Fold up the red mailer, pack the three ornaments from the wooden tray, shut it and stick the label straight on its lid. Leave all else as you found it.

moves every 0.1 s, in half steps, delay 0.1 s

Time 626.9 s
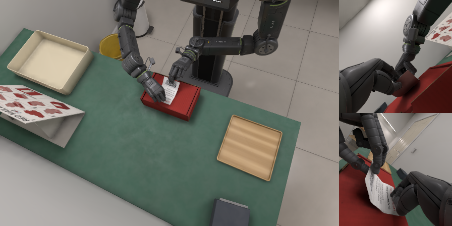C568 R472694344527591469560459431000t517537568i515540604m505537562r491534556l481533550e429666444 L482687362459553426531585544001t514468604i519454605m507455605r491464547l482465543e583678400

Lt498515500m499491500r500501506l501502505
Lt498511500m499496500r500500504l500500503
Lt498507500r500500502l500500503
Lt498504500r500500502
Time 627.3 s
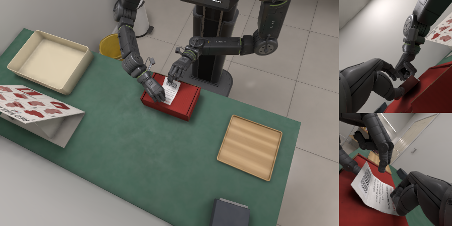C568 R472694344527591469560459431000t517537568i515538604m505537562r491534556l481533550e429666444 L482687362459553426531585544027t513483604i519444605m506444605r491466552l482467547e583678400

Lt499501500
Lt499499500l501500501
Ri499502501 Lt499497500r500500501
Lt500496501i501500501r500500501
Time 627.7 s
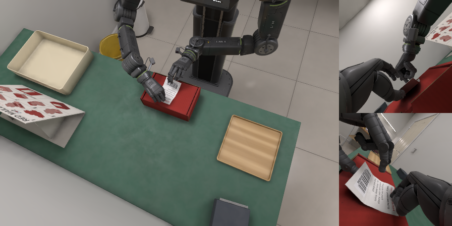C568 R472694344527591469560459431000t517537567i515538604m505537562r491534556l481533550e429666444 L482687362459553426531585544030t512486604i519444605m506443605r491466554l482466549e583678400

Ri500501500 Lt500496501l500501501
Lt500496500
Ri500501500 L502498507502496501500r500501501
R502502501i499500500 L503496518506486502500t501498500
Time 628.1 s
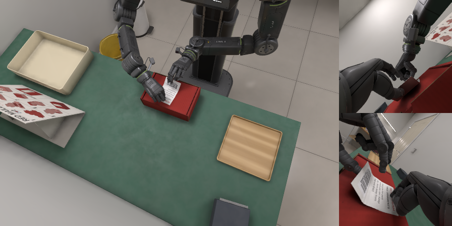C568 R472694345527591469560459431000t517537568i515539604m505537562r491534556l481533550e429666445 L482687362459553426531585544026t512482605i520444606m506443605r491466555l482467550e583678400

L505494526510478503500t501499500
Ri499502500 L505494535512472503500
L508486540516476500500t501499500
L514476546527484493500
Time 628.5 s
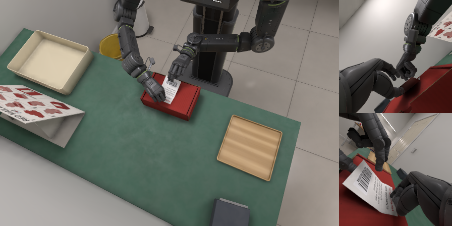C568 R472694344527591469560459431000t517537568i515538604m505537562r491534556l481533550e429666444 L482686365465556425525583550024t512480605i520444606m506443605r491467556l482467550e580678405

L520466547535492487500
L524462548540496484500
Ri499503501 L520466541535498487500e500486573
L513476527523500492500e498488553
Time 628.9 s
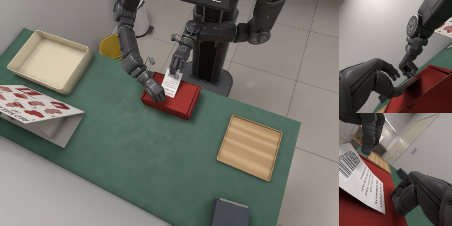C568 R472694344527591469560459431000t517537568i515538604m505537562r491534556l481533550e429666444 L485683372474569433526572564023t513479605i520444606m506443605r491467556l482467550e579677416

Lt500500499m499500500
Ri499503501
Ri499503501
hold
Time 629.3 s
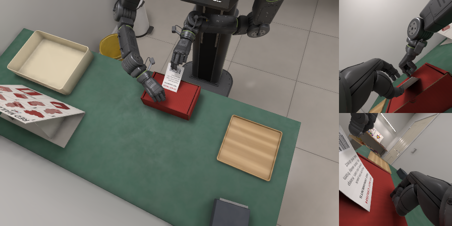C568 R472694345527591469560459431000t517537568i515539604m505537562r491534556l481533550e429666444 L486680376476576440528564571023t513479604i520444606m505443605r491467556l482467550e579676422

Ri499503501 Lt499501500
R502494501 Lt500497501i500507500m500504501
R502478499i499504501e501500498
R492462506e492494506 Lt500496500i500507499m500505500
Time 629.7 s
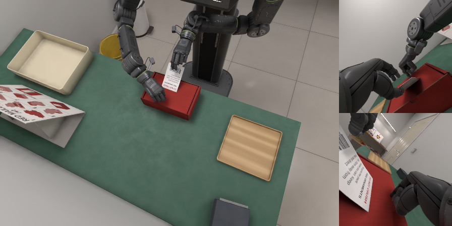C568 R472694345527591469560459431000t517537568i514540605m505537562r491534556l481533550e429666445 L487680376476576440528564571023t513479604i520445606m505444605r491467556l482467550e579676422

R473454522i500499500 Lt500495500i499507500m500506500
R452454538 Lt500495500i500506500m500506500
R437458549500498500500 L501500502t500496500i500506500m500505500
R427458554 Lt500495500i500505499m500506499
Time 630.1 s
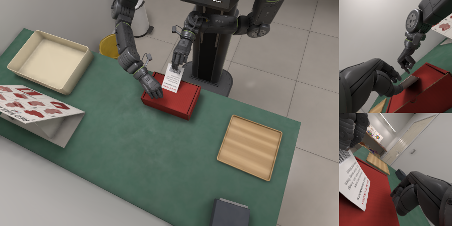C568 R468688347526591469560459431000t517537568i514541605m505537562r491534556l481533550e426664447 L487680376476576440528564571009t513474605i520454606m505451606r491467556l482467550e579676422

R422460557 Lt500495500m500506499
R435466548500498500500 Lt500495500
R460478530
Lt500496498i499503499m500501499
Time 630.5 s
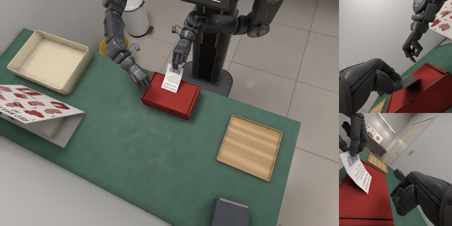C568 R456682356527591469560459432000t517537568i514541605m505537562r491534556l481533550e418656456 L486680376476576440528564571000t513469605i520458605m505457605r491467556l482467550e579676422

R496496505 Lt500492497i498505498m500503498r500500498l501500498
Lt501489495i498507497m500504497
Lt501489496r500500497
Lt501489496m499505498l501500498
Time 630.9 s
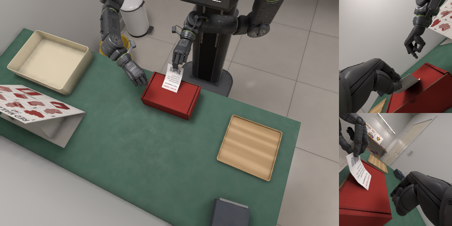C568 R454681357527591469561459432000t517537568i514541605m505537562r491534556l481533550e417654458 L487680376476576440528564571000t513468604i520459605m505457605r491467554l482467549e579676422

Lr500500498
Lr500500498l501500498
Lr500500498l500500498
Lr500500498
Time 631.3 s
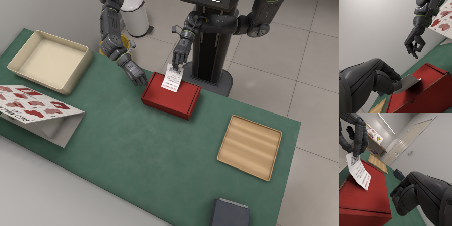C568 R454681357527591470561459432000t517537568i514541605m505537562r491534556l481533550e417654458 L486680376476576440528564571000t513468604i520460605m505458605r492467552l483467547e579676422

R504500499
Lr500499498l500499498
hold
hold
L499482498493498502500
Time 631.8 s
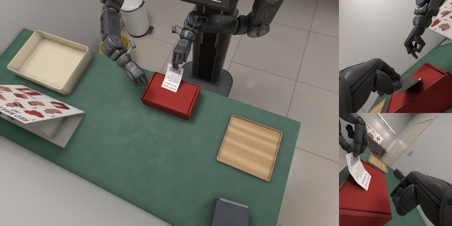C568 R454681357527591470561459432000t517537568i514541605m505537562r491534556l481533550e417654458 L486680376476576440528564571000t513468604i520460605m504458605r492466549l482466544e579676422

L494466492486494504500r500499499l500499499
L486454475475492509500
L480456459467492514500
L473466441463492513500
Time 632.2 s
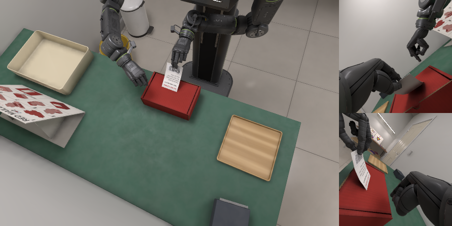C568 R454681357527591469561459432000t517537568i514541605m505537562r491534556l481533550e417655458 L485676375476572435525569568000t513468604i520460605m504458605r492465548l482465543e577676422

L470476429466494511500t502489496r500499499
L470492427473494509500
L475504433481496507500
L483520456488498505500
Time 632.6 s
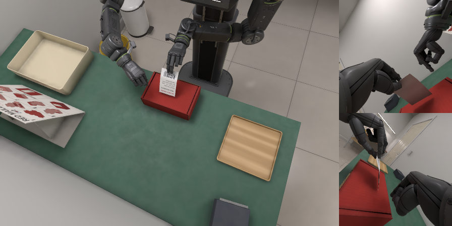C568 R454681357527591470561459432000t517537568i514541605m505537562r491534556l481533550e417655458 L481672364475558422518582555000t513468604i520460605m504458605r492464547l482465543e571678414

L493530479
L503536503
L510538517
L512540524
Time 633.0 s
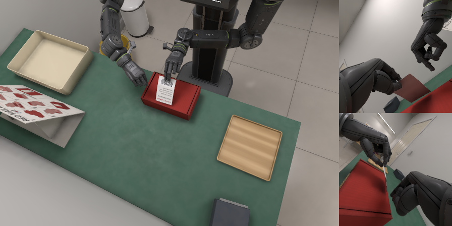C568 R454681357527591470561459432000t517537568i514541605m505537562r491534556l481533550e417654458 L478675359475553419516585551000t513468604i520460605m504458605r492464547l482465543e569679410

L514540525e510498517
L512536522e508498523
L511534520e505498526
L510530517e505498520
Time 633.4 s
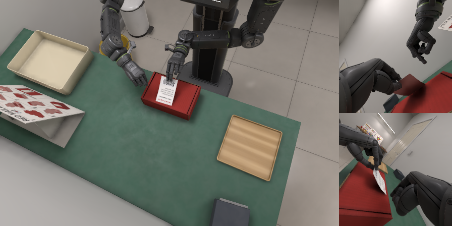C568 R454681357527591470561459432000t517537568i514541605m505537562r491534556l481533550e417655458 L480682362475553419516585550000t513468604i520460605m504458605r492464547l482465543e571679412

L509526513
L507518510
L505510505
hold
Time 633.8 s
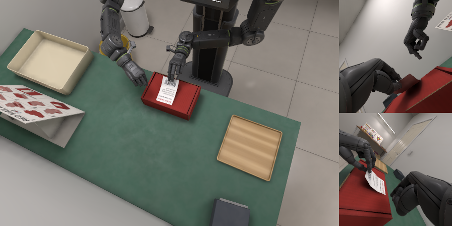C568 R454681357527591470561459432000t517537568i514541605m505537562r491534556l481533550e417655458 L481686364475553419516585550000t513468604i520460605m504458605r492464547l482465543e572678414

hold
hold
hold
L502498501501500502500
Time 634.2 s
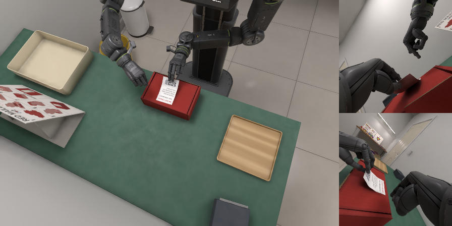C568 R454681357527591470561459432000t517537568i514541605m505537562r491534556l481533550e417655458 L481687365475553419516585551000t513468604i520460605m504458605r492464547l482465543e572678414

L502500501503502505500
L502500501502502509500
L504500501504504509500
L504498501504504509500
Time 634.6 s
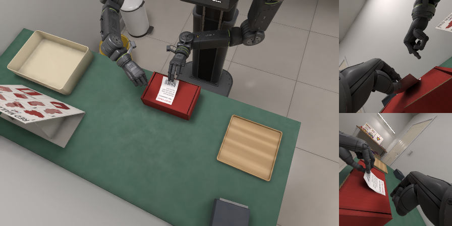C568 R454681357527591470561459432000t517537568i514541605m505537562r491534556l481533550e417655458 L481687365473553420514585551000t513468604i520460605m504458605r492464547l482465543e572678414

L504498501504504509500
hold
hold
hold
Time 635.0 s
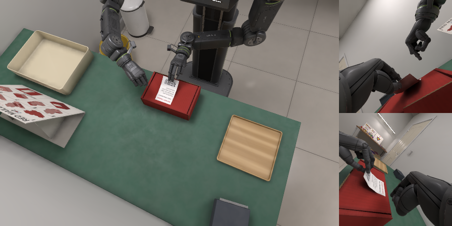C568 R454681357527591470561459432000t517537568i514541605m505537562r491534556l481533550e417655458 L481687365469553421511584553000t513468604i520460605m504458605r492464547l482465543e573678413

hold
R539506478
R573516454
R603522435
R609524431
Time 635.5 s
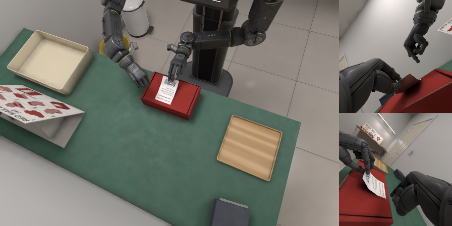C568 R458682354527591470561459432000t517537568i514541605m505537562r491534556l481533550e419657454 L481687365469553421511584553000t513468604i520460605m504458605r492464547l482465543e574678413

R585524449 Lt502490497i497506498m500505497
R550524470
R522526489
R509526498
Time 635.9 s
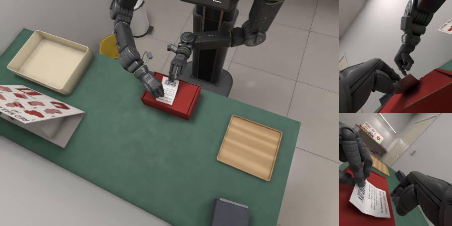C568 R471687345527591470561460432000t517537568i514541605m505537562r491534556l481533550e426664444 L481687364469553421511584553000t513468604i519459605m505458604r492464547l482465543e574678413

R504528501
R504526501
R502522501
R504518501
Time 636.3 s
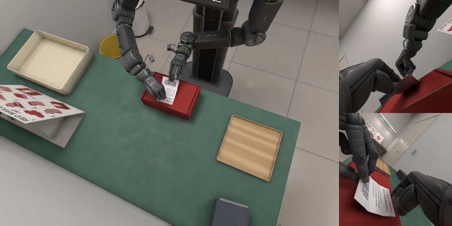C568 R472691345527591470561459432000t517537568i514541605m505537562r491534556l481533550e428665444 L481687365469553421511584553000t512468604i518460605m505459604r492464547l482465543e574678413

R502516501
R501514502
R502514501
R502512501
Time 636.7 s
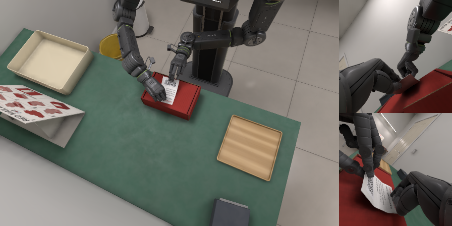C568 R472694345527591470561459432000t517537568i514541605m505537562r491534556l481533550e428666444 L481687365469553421511584553000t512468604i518460605m505459604r492464547l482465543e574678413

R501514502
R501518502i500499500
hold
hold
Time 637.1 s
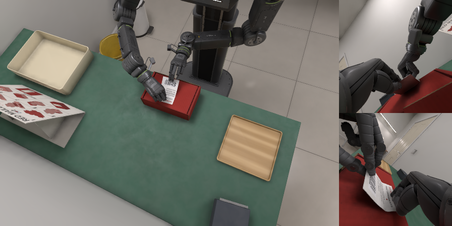C568 R472694345527591469561458432000t517537568i514541605m505537562r491534556l481533550e429666445 L481687365469553421511584553000t512468604i518460605m505459604r492464547l482465543e573678413

hold
hold
R504514499
R504512499
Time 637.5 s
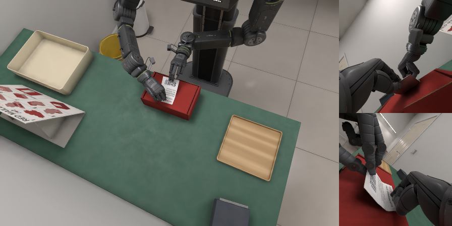C568 R472695345528591468561458432000t517537568i514542605m505537562r491534556l481533550e429666445 L481687365469553421511584552000t512468604i518460605m505459604r492464547l482465543e573678413

R504508499 Lt501489496i500505498m500503498
R502506499
hold
R502506501
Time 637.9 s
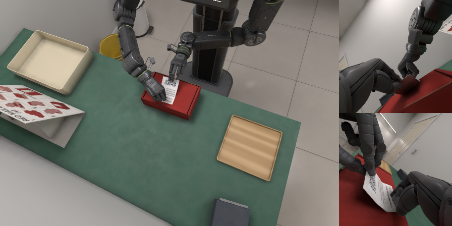C568 R472694345527591469561459432000t517537568i514541605m505537562r491534556l481533550e429666445 L481687365469553421511584553000t512468604i520460605m505458604r492464547l482465543e574678413

Ri500498499
hold
Ri500499500
hold
